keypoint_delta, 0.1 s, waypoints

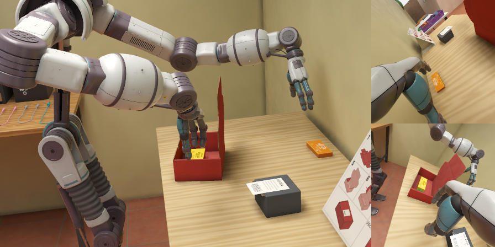R -31 633 1484, 1 100 0, 33 -1 94, 68, tips 21 14 153, 30 102 155, 6 102 155. L 392 658 1920, 10 100 1, -10 0 100, 119, tips 22 26 145, 30 -142 146, 5 -143 147. Base. Camera 823, -3 35 94, 100 8 0

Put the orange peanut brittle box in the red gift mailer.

R501500499497502498502500506t500499499i500500500m500500500 L527499423507500500498501499t500501499i500500499m500500500 B500501500
